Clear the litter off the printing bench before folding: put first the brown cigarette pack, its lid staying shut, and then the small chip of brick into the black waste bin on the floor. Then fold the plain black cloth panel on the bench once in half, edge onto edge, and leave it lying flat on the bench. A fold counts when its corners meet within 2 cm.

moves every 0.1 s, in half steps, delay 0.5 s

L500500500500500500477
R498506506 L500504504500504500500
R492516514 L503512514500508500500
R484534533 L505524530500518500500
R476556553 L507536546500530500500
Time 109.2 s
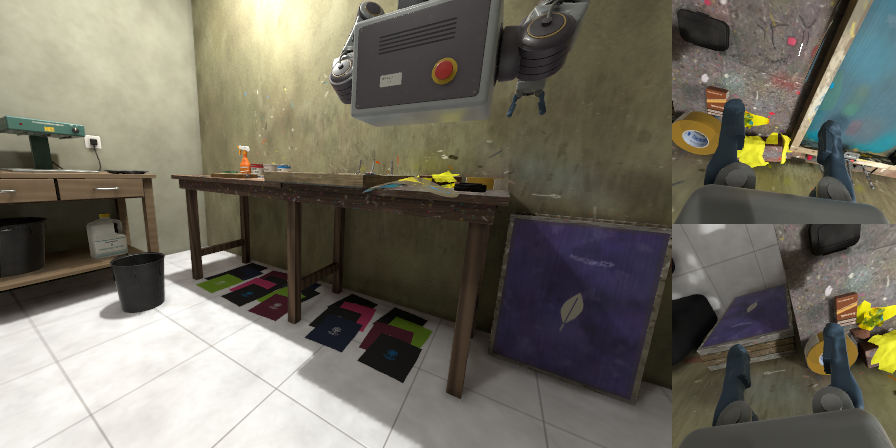C511 R652449474500600500415500553072e633381418 L579449504500600500415500552072e522379486

R469578571 L509546558500538500500
R459592583 L510552565500544500500
R456600590502502501500 L509556567500544500500
R455604594 L509556567501546498500
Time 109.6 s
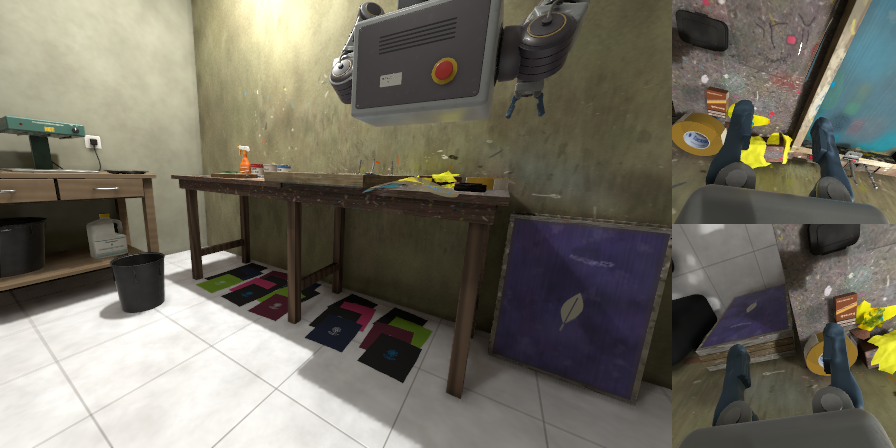C511 R651451476500600500415500553072e633382420 L579451505500600500417500556049e523380487

R455606594 L509556568503546499500
R454606596 L510556569503546499500
R454602591503502499500 L510556569503544499500
R458596587 L511556567501544498500
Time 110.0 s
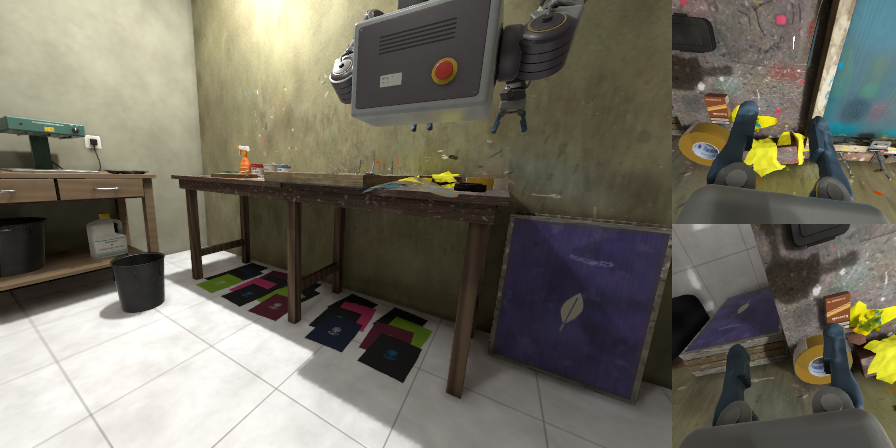C511 R645465489500600499415500553072e633390433 L581459515499600499432500573049e528384491

R464580572 L511556567501544498500
R473560554 L511558567500546500500
R484536534 L511556567502546501500
L511556567503546499500
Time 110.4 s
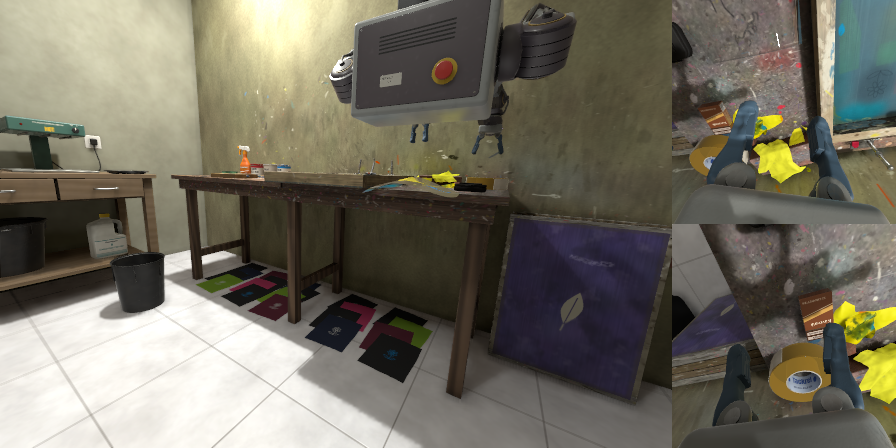C511 R639480503500600499416500554072e630401444 L582467525500600500450500587049e532388493

L511548558503540499500
L507538546501530498500
L506524528501520498500
R500500500
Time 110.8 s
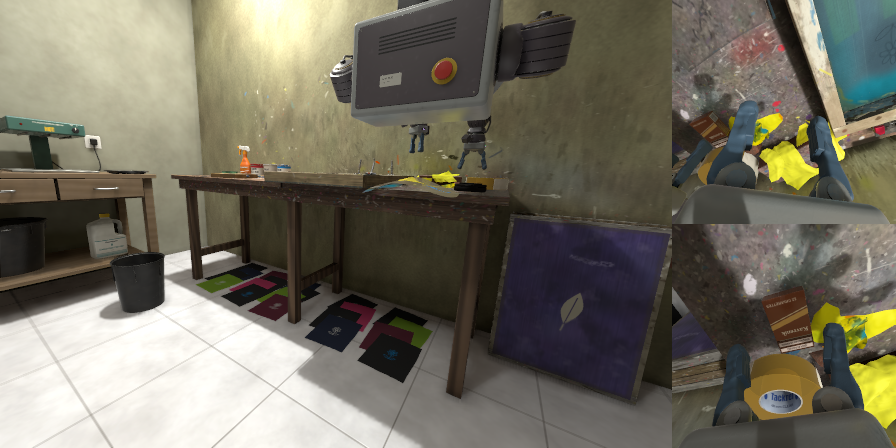C511 R633493514500600500416500554072e622416455 L584477536500600499474501597049e538397498

hold
L499502502
hold
hold
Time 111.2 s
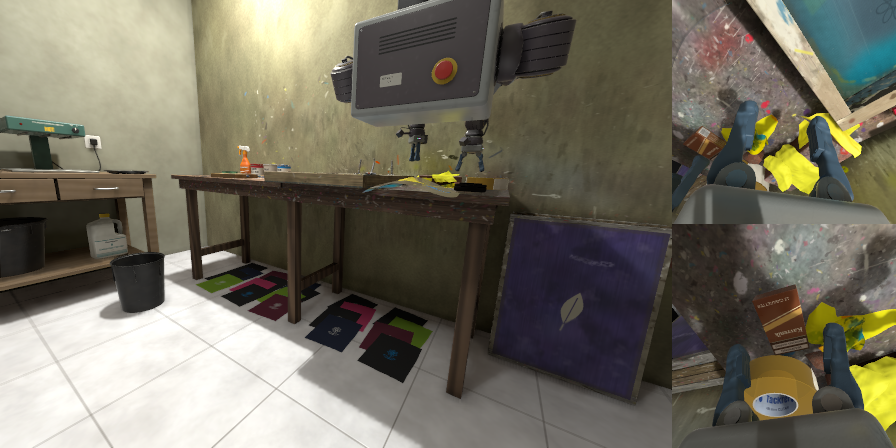C511 R633494515500600500416500554072e620420457 L585485546500600500496500600049e544408501

R500508500500500500495
R501520498
R499540497
R500556496
R499562497
R501558498
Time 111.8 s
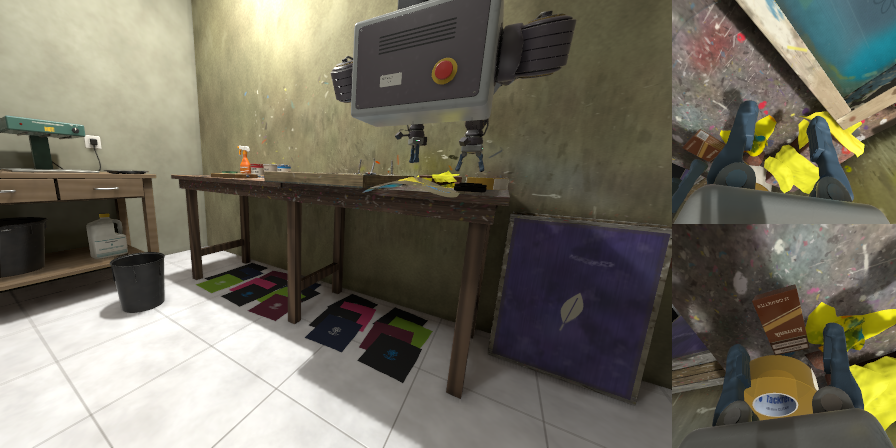C511 R633494515500600500416500554072e620420457 L585485547500600500498500600049e544408502

R500548500500500500500
R500536500
R500522500
hold
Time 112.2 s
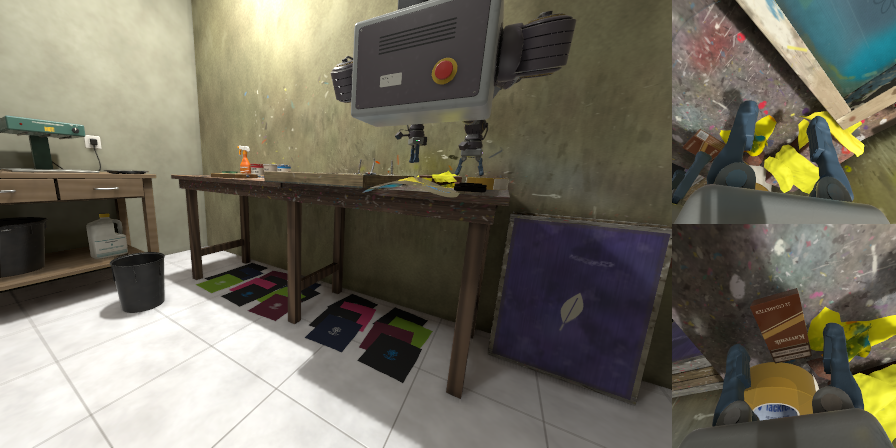C511 R633499515500600500416500554072e620423457 L585485547500600500498500600049e544408502

hold
R500500500500500500483
hold
hold
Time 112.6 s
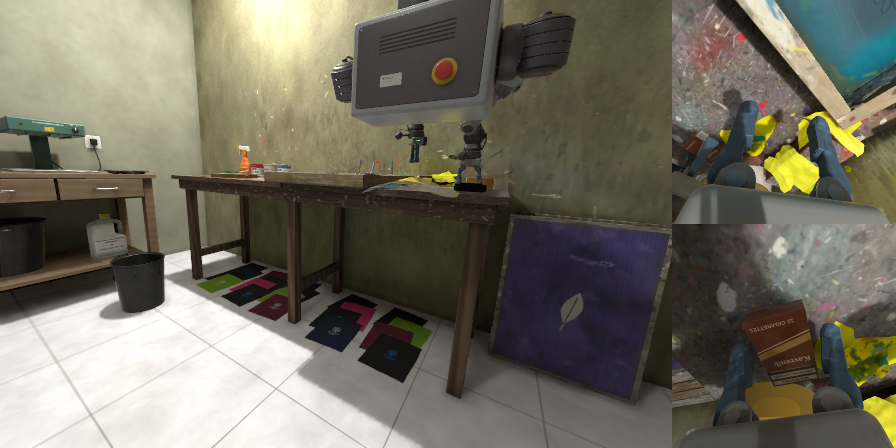C511 R633508515500600500416500555067e620429458 L585485547500600500498500600049e544408502

hold
hold
hold
hold
hold
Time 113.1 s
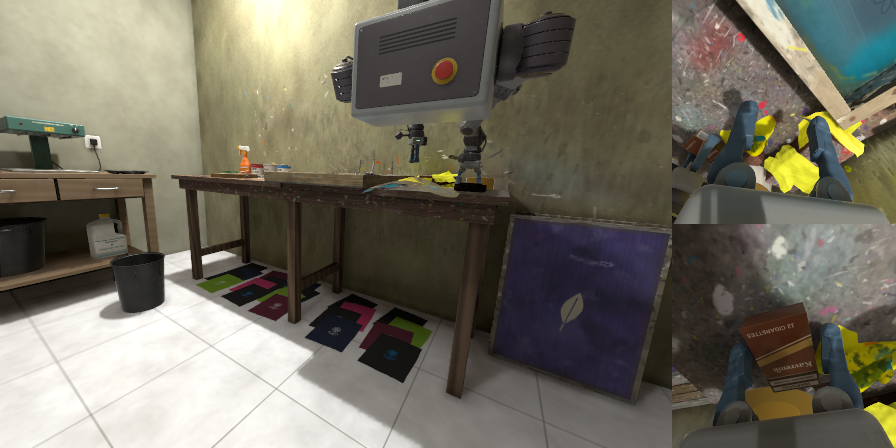C511 R633509515500600500416500555067e620430458 L585485547500600500498500600049e544408502

R500488500
R500474500
R500446500
R499422493
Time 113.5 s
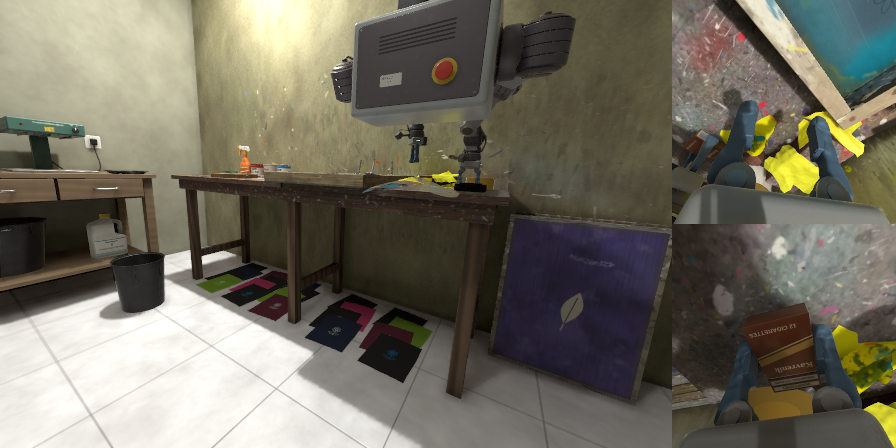C511 R633509515500600500416500555053e620430458 L585485547500600500498500600049e544408502

R492402477
R487396453
R475412425
R466436399e556400426
R459462384499498502500
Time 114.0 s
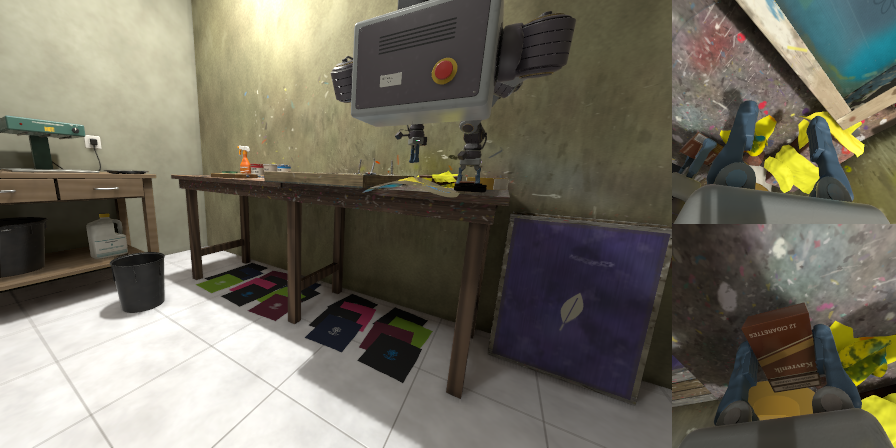C511 R633506515500600500416500554053e620427458 L585485547500600500498500600049e544408502

R457480374 L500500500
R456490371
R456496371498498499500
R456496371
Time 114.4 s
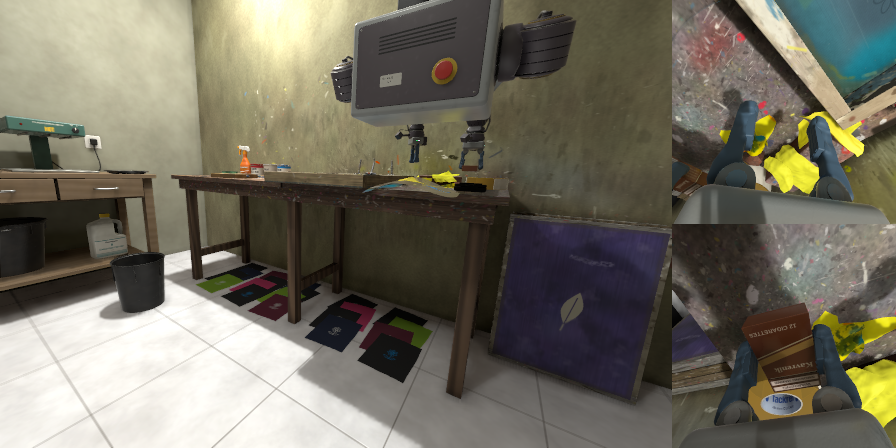C511 R631490509500600500416500555053e624410452 L585485547500600500498500600049e544408502

R456498371497498501500
R460498377
R463498390
R472500415497498501500e520492463
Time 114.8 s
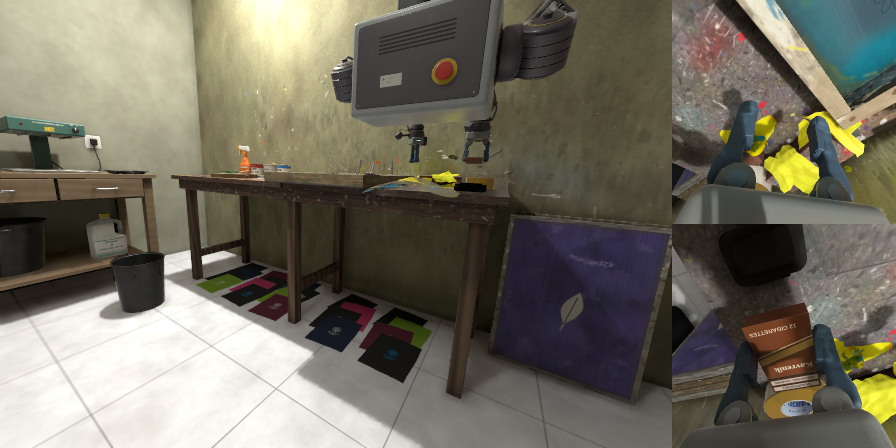C511 R623485486500600501416500554053e636396436 L585485547500600500498500600049e544409502

R479500441
R490500468
R495500485
hold
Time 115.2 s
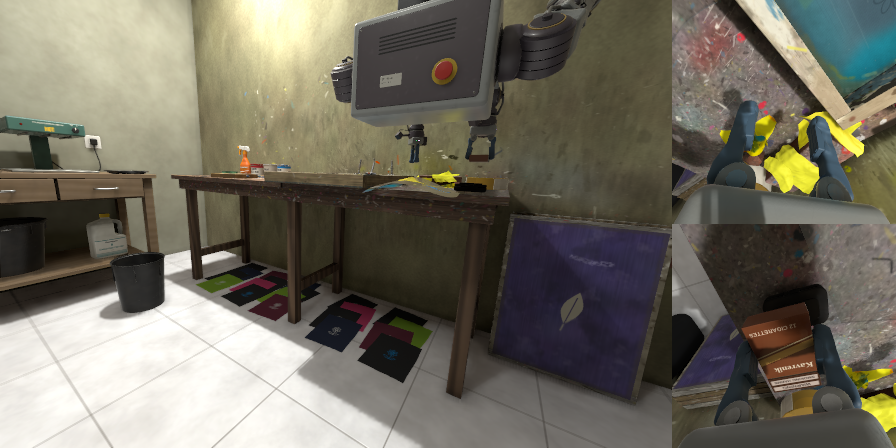C511 R617484468500600501415500553053e640393428 L585485547500600500498500600049e544409502

hold
hold
B501499499
B506493492
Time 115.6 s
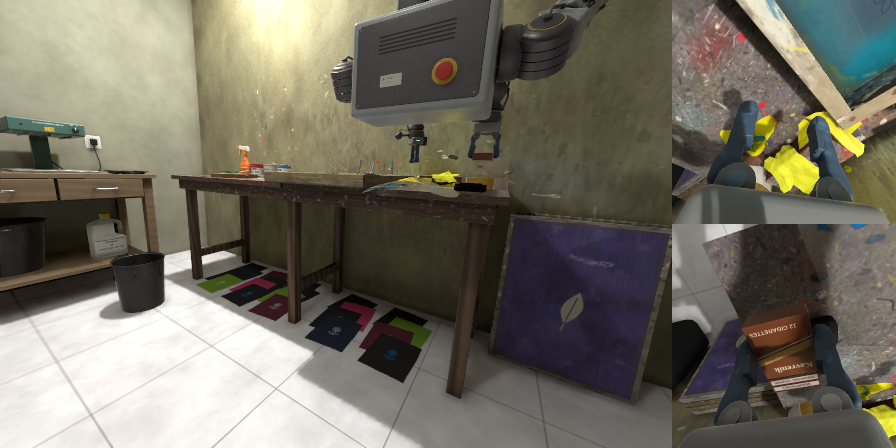C511 R613484457500600500415500553053e643391423 L585485547500600500498500600049e544409502

B516482480
L508498501500500500500 B525470468
L513498501 B532462459
B533461457
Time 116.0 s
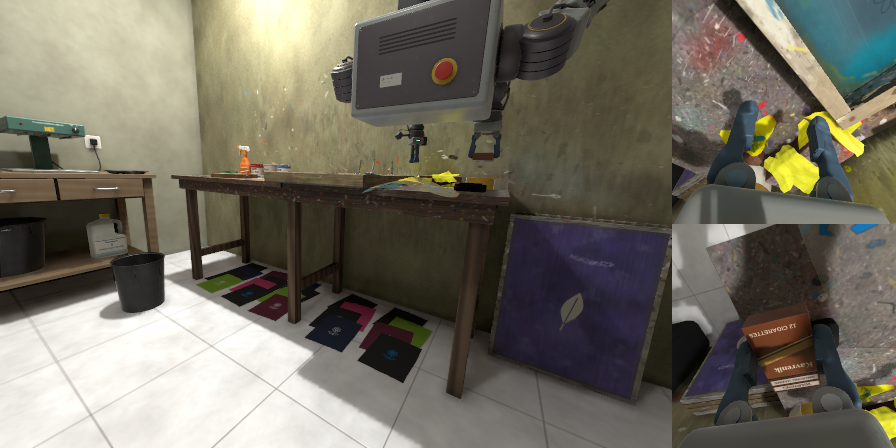C511 R613484456500600500415500553053e643391422 L586485547500600500498500600049e544409502

B530465462
B522474472
B511487485
hold
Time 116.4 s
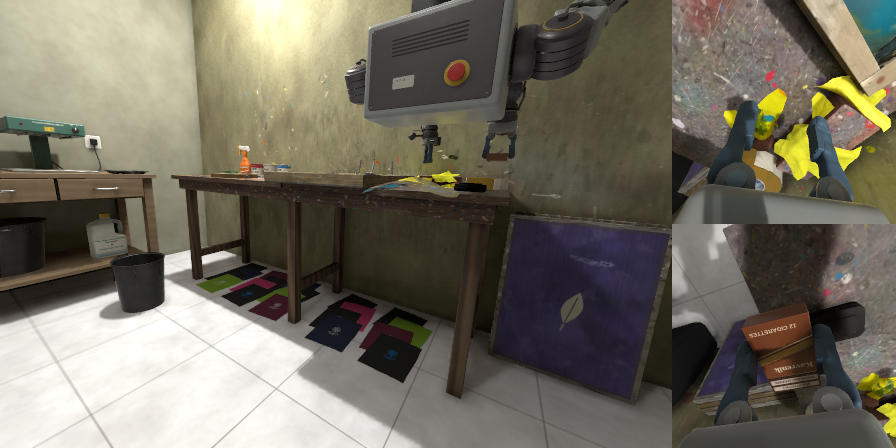C511 R627484454500600500419500558053e652391419 L605485546500600500505500600049e557409503

hold
hold
hold
hold
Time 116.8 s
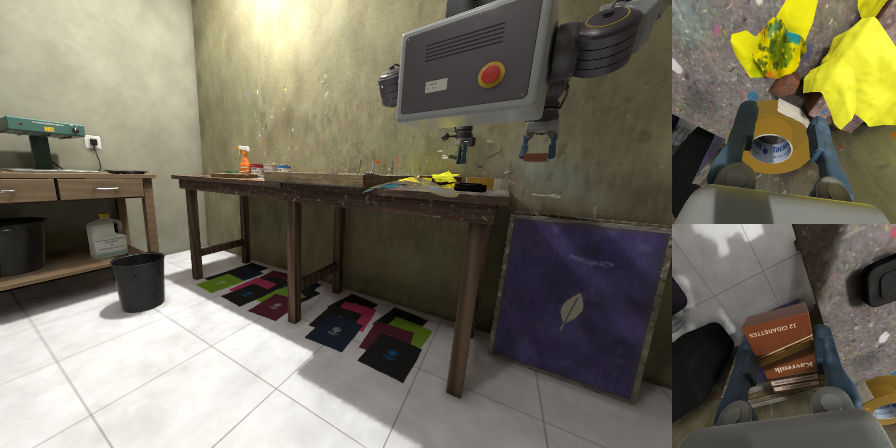C511 R649484447500600500425500566053e671391410 L637485541500600500515500599049e586409504

hold
L502512501
L506528502
L509558504
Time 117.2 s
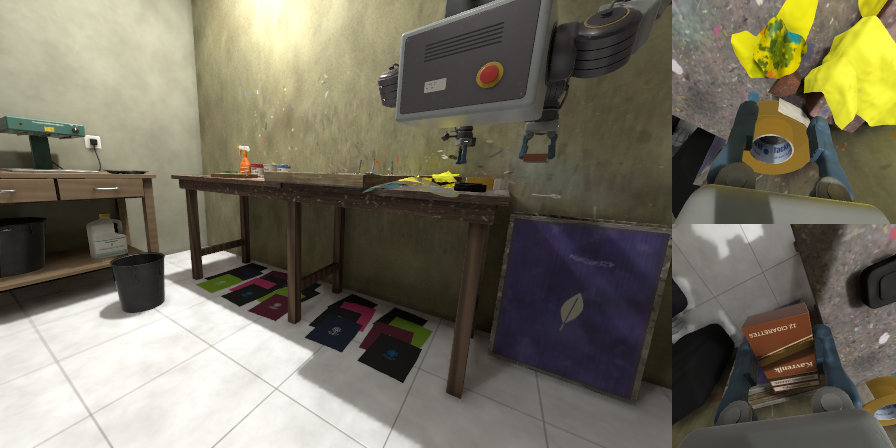C511 R648484448500600500425500566053e671391409 L636485542500600500515500599049e587409504

L509584504
L507594503
L506588500
L502570501
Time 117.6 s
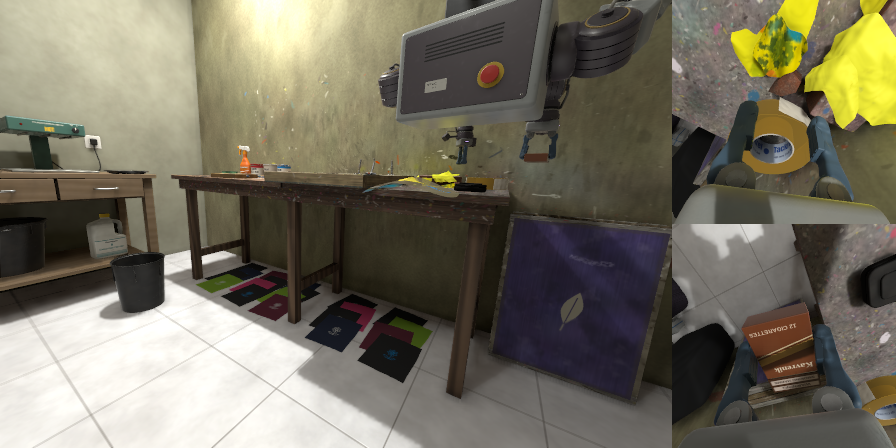C511 R648484448500600500425500566053e671391409 L636486542500600500515500599049e588409504

L500556500
L500542500
L500534500
L500522500
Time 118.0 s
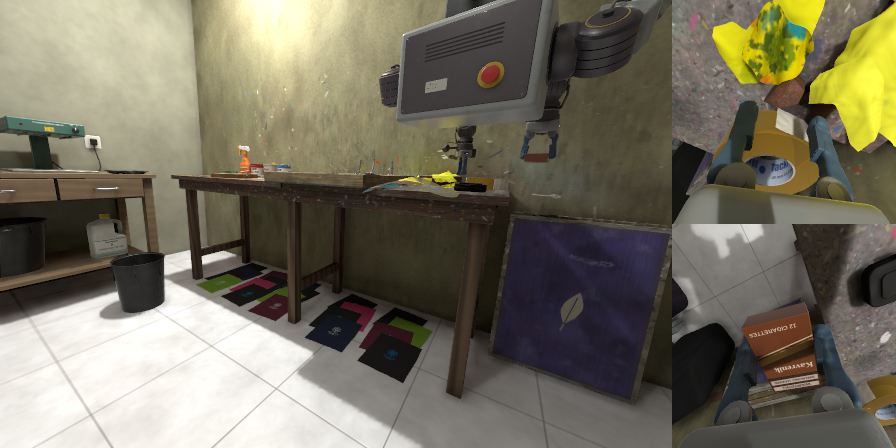C511 R648484447500600500425500566053e671391409 L638501542500600500515500599049e591420506

hold
hold
L500500500500500500460
L500500500500500500460
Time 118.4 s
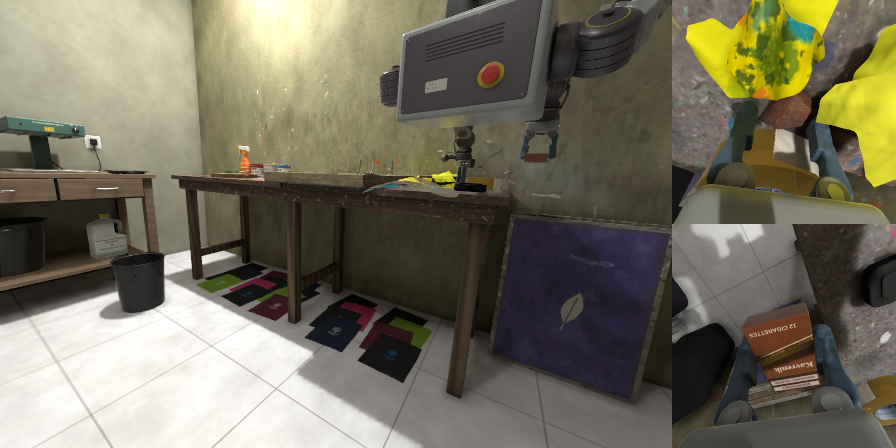C511 R648484447500600500425500566053e671391409 L638508542500600500515500599049e592425506

L500500500500500500460
hold
L500500500500500500460
L500500500500500500464
hold
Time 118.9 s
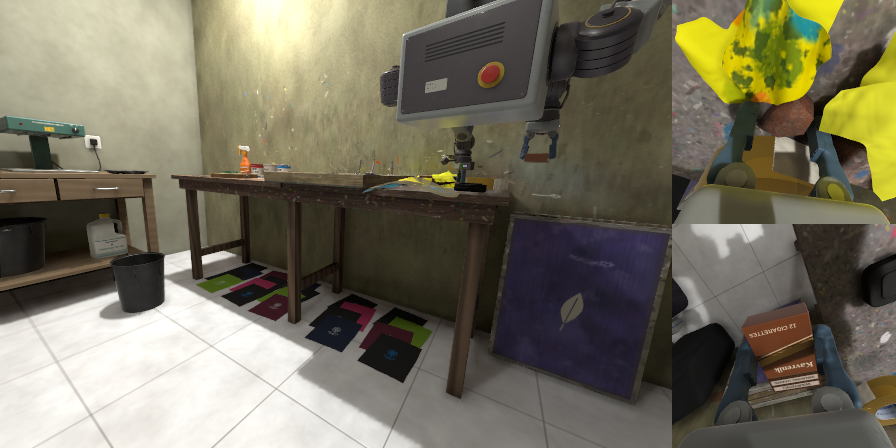C511 R648484447500600500425500566053e671391409 L638510542500600500515500599049e592427506

hold
hold
hold
hold
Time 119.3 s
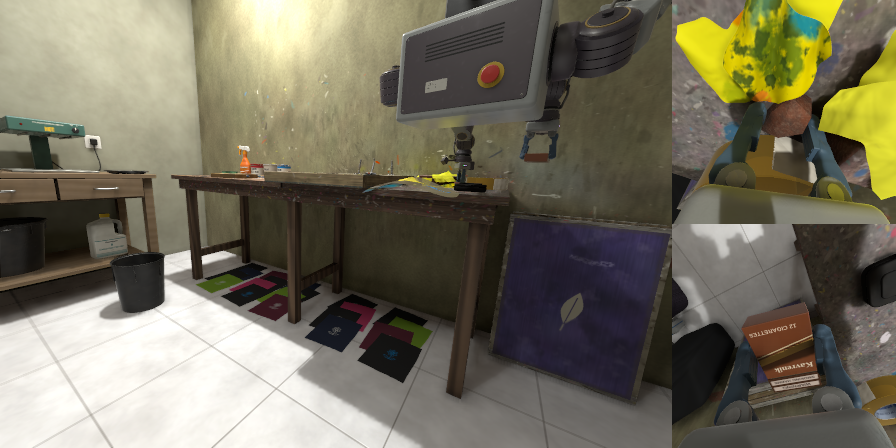C511 R648484448500600500425500566053e671391409 L638510542500600500515500599033e592427506

L501492498
L501474498
L501440498
L495408496500498500500
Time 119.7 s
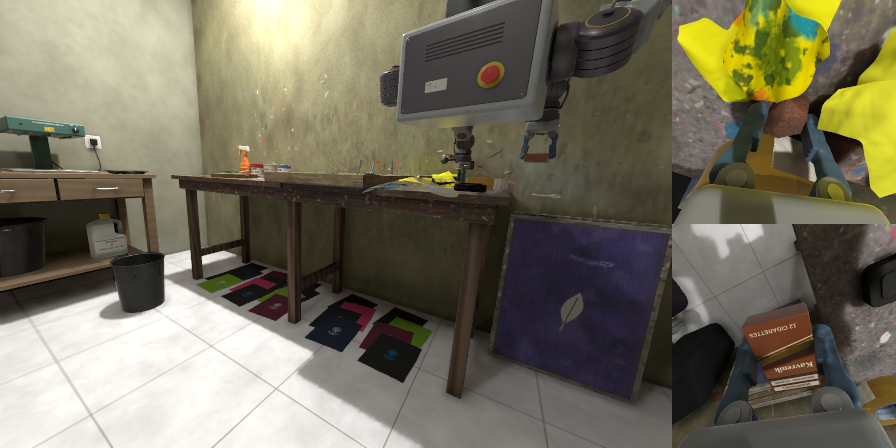C511 R648484448500600500425500566053e671391409 L638510542500600500515500599031e592427506

L484388481500488500500
L468386461499478502500
L452408439499466502500
L438438425497458501500
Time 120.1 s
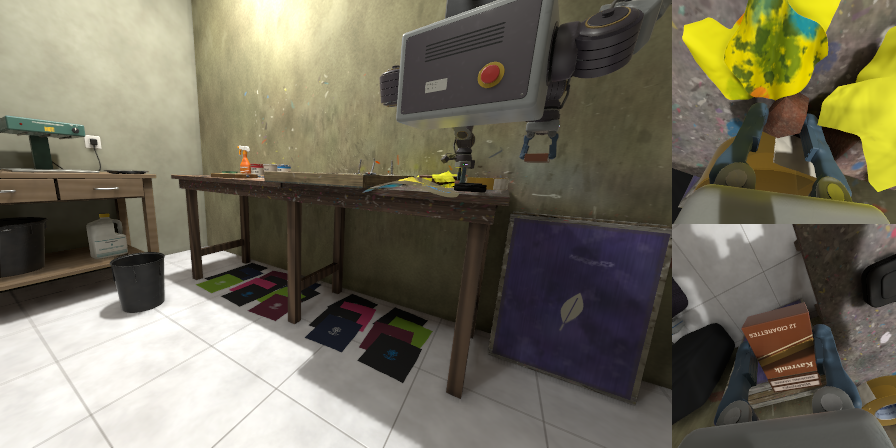C511 R648484447500600500425500566053e671391409 L638508542500600500515500599031e592426506

L430466417497454501500e432422502
L429484415497452501500e432440507
L430494413499450502500e436454508
L430498413499450502500
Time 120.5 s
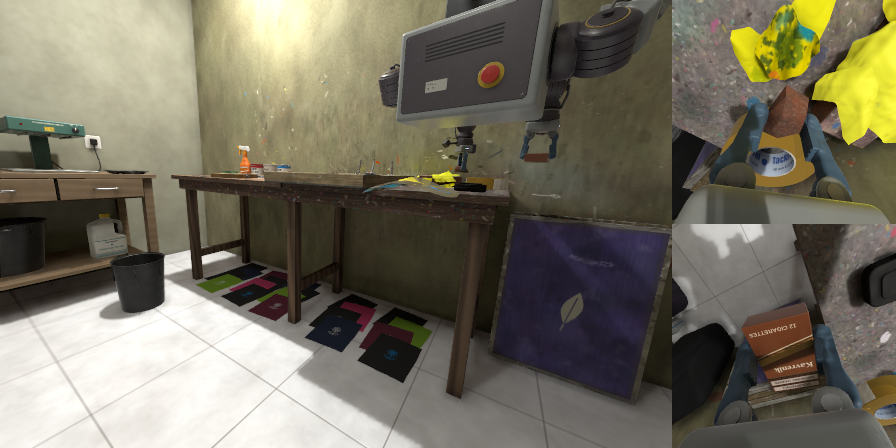C511 R648484448500600500425500566053e671391409 L635490539501600501507499600031e588411505

L430500413499450502500
L430500413499450502500
L429500415497450501500
L430500413498450499500
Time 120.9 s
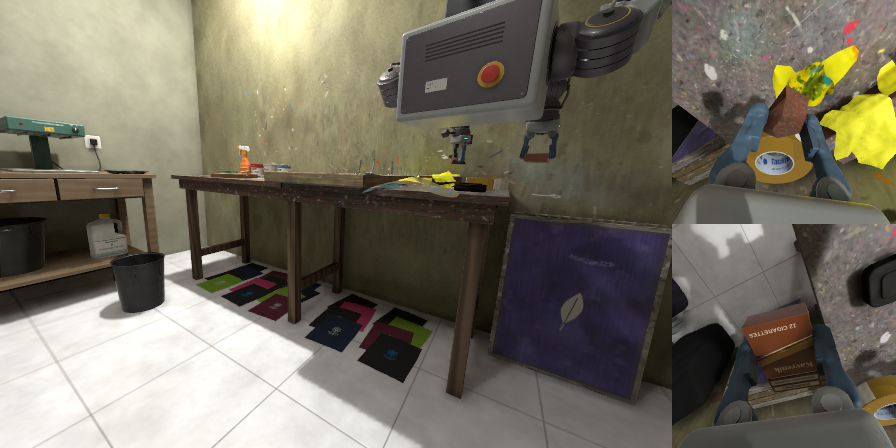C511 R648484447500600500425500566053e671391409 L622484524501600500478500598031e575394504

L429500415498452499500
L432500418499454502500
L446500432499462502500
L460500451499470502500
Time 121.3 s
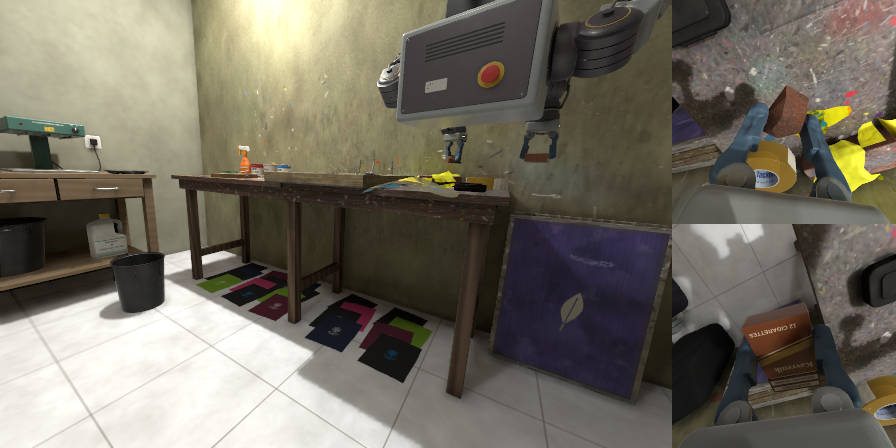C511 R648484447500600500425500566053e671391409 L613484511500600501455499589031e568390505

L475500470
hold
hold
hold
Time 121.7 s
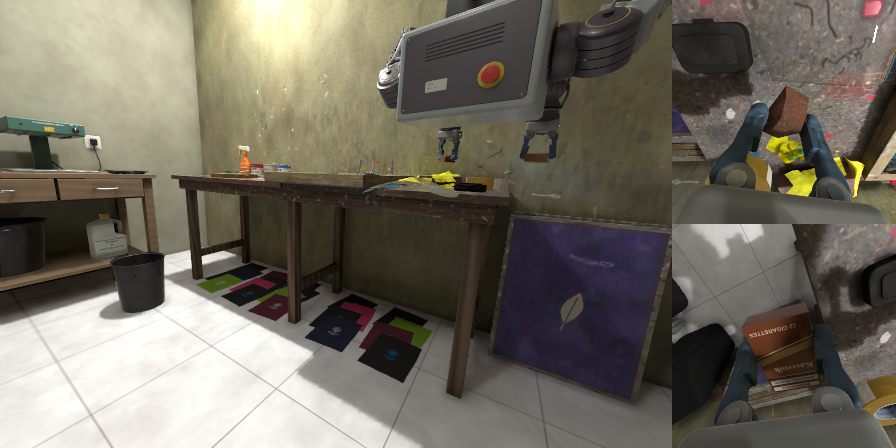C511 R648484447500600500425500566053e671391409 L601484497500600501432500574031e560387505

hold
B499502501
B498509505
B497518510
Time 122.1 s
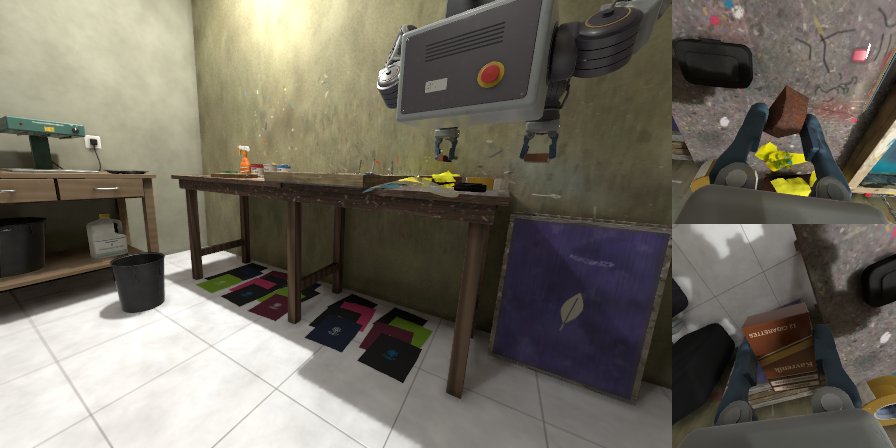C511 R648484447500600500425500566053e671391409 L597484492500600500425500567031e558385504

B496527516
B494536521
B492544525
B490551529
B489556533
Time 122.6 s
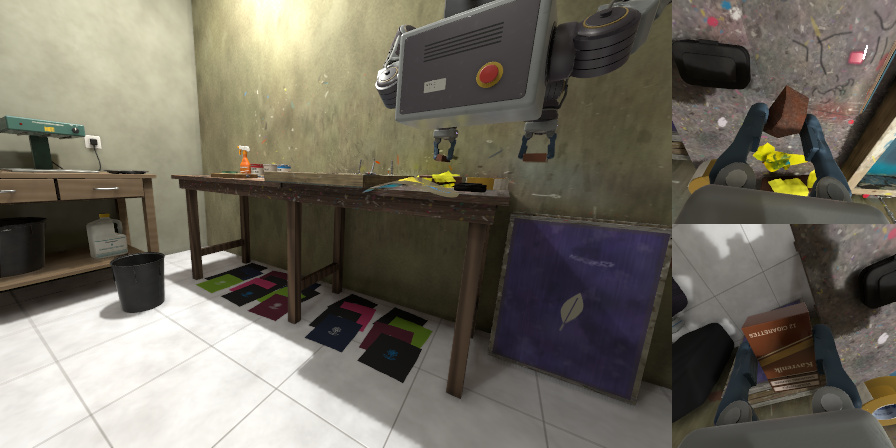C511 R646484449500600499424500566053e670391410 L595485493500600500425500566031e556385505

B488561537
B488565539
B487568540
B486569540
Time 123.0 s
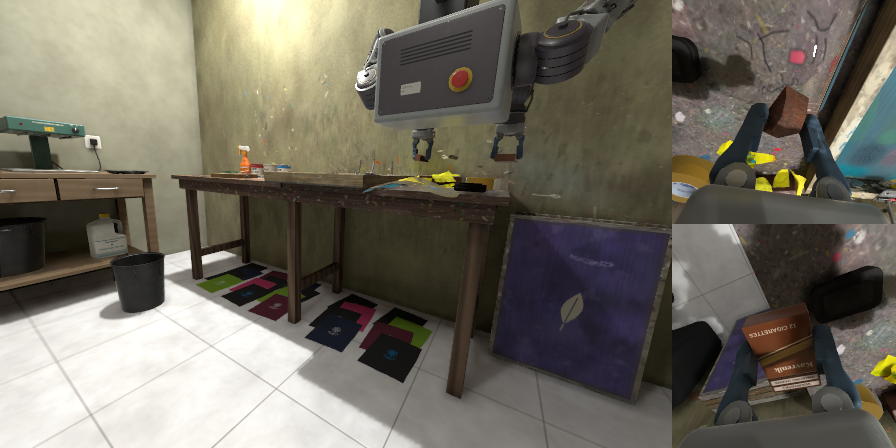C511 R630484462500600500420500561053e658391423 L576484503500600500421500561031e539385511

B486569540
B487568540
B487566539
B488562537
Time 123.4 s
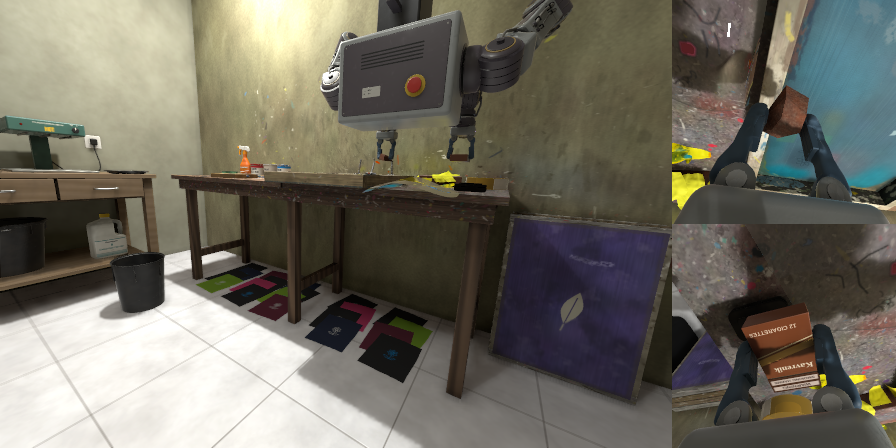C511 R597484483500600500413500550053e627391450 L538484517500600500414500550031e497385521

B489557533
B490551530
B492544526
B494536521
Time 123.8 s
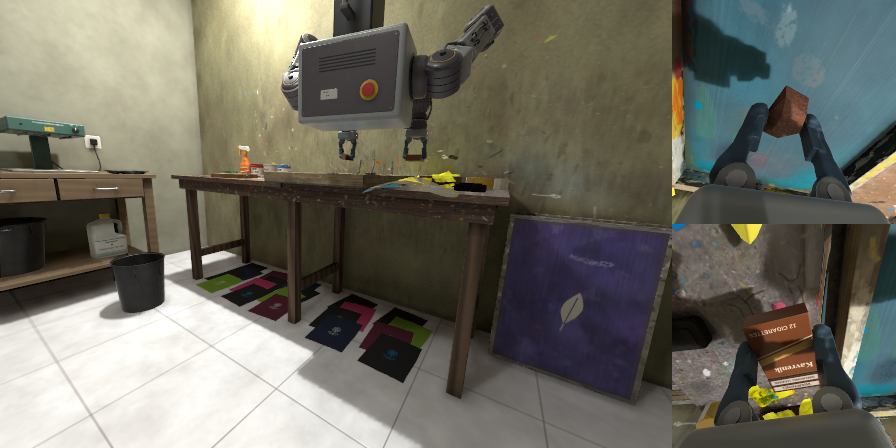C511 R567484498500600500409500541053e605391466 L505484525500600500409500541031e469385525

B495528516
B497519511
B498510506
B500505503
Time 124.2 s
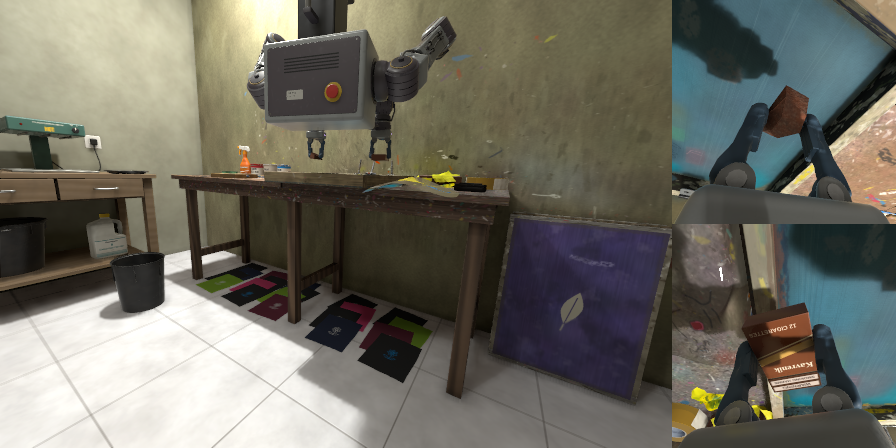C511 R538484508500600500405500532053e578391481 L474484530500600500405500532031e437385525

B503508505
B506517510
B508527516
B510537521
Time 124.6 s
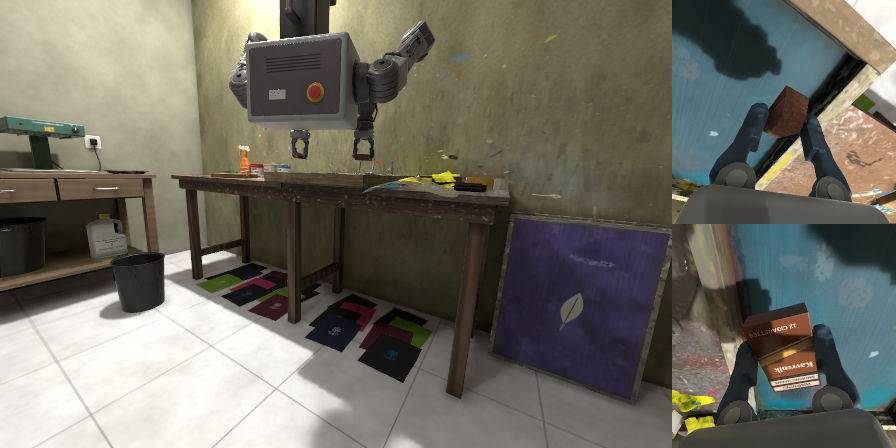C511 R525484512500600500404500528053e564391487 L460484531500600500404499528031e420385525

B513544526
B515551530
B516556533
B516561535
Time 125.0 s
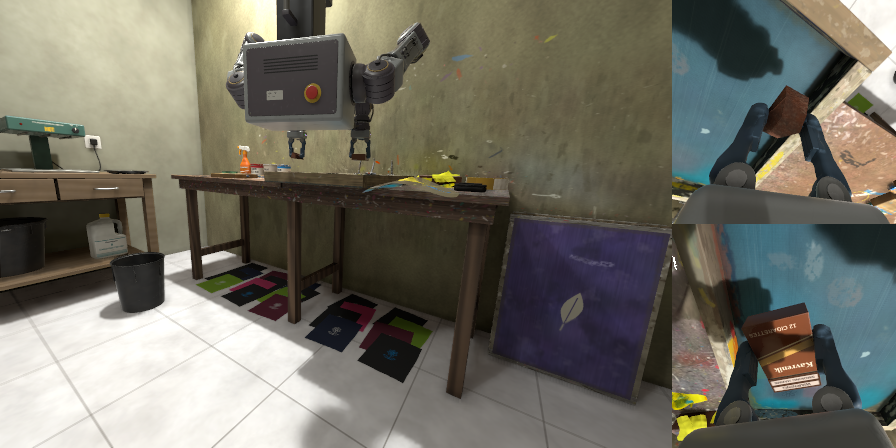C511 R518484517500600500403500525053e556391494 L453485534500600500403500525031e412385527

B517565538
B518567539
B519568540
B518568540
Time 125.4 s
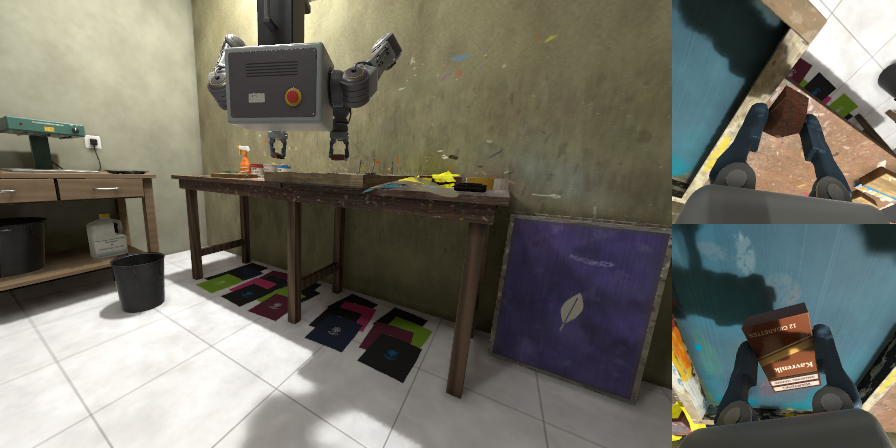C511 R494484532500600500401500516053e534391512 L427484543500600500401500517031e388385532

B518566539
B517563537
B516560535
B515555532
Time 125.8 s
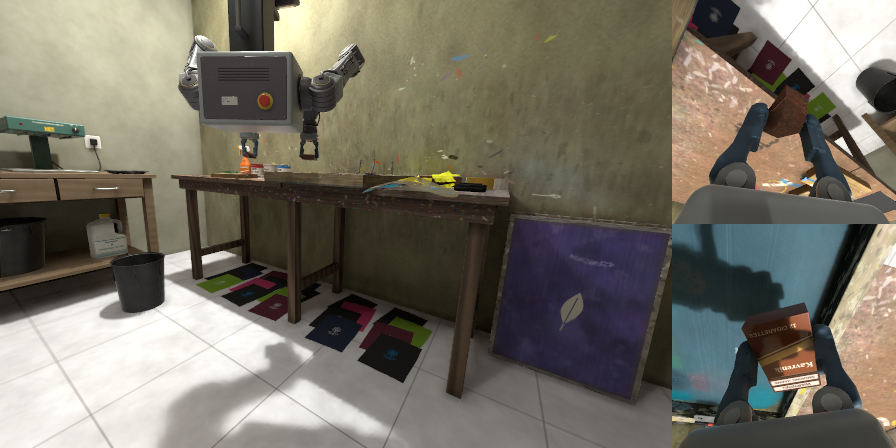C511 R464484546500600500400500506053e510391528 L396484551500600500400500507031e363385536

B514548528
B512541524
B509533520
B507525515
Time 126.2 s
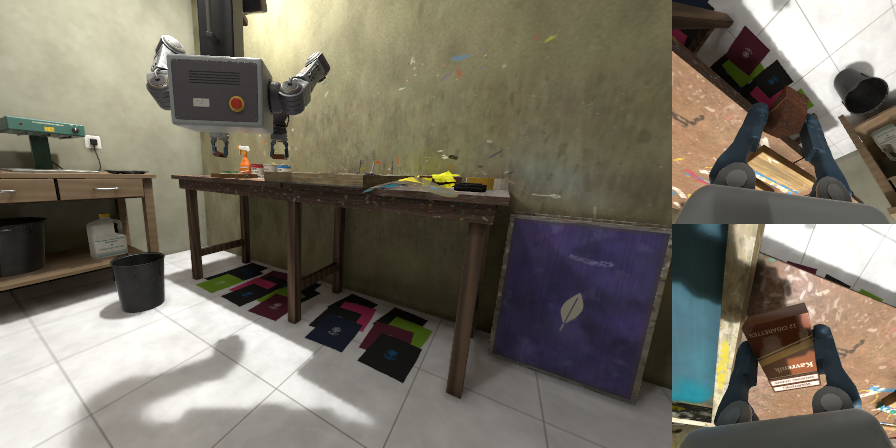C511 R425484560500600500400500494053e468391550 L357484556500600500400500494031e321385537

B505516509
B503507504
B503504503
B507508507
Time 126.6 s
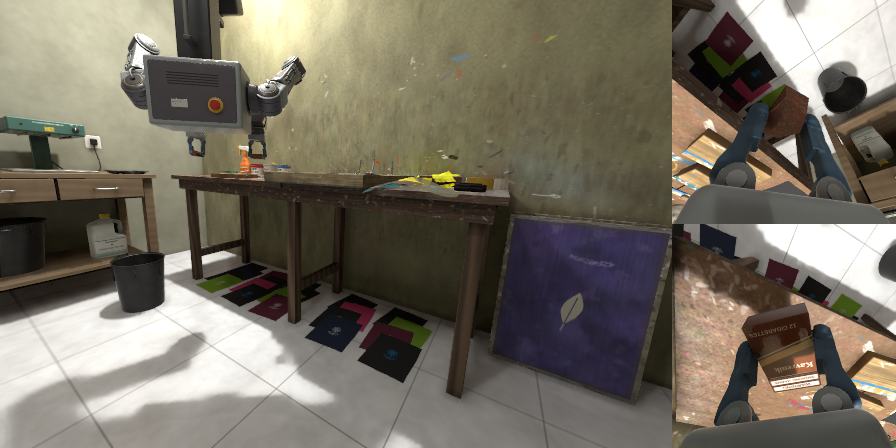C511 R401484566500600500401500486053e445391559 L333484557500600500401500487031e299385535

B514516513
B521524518
B526531523
B531537528
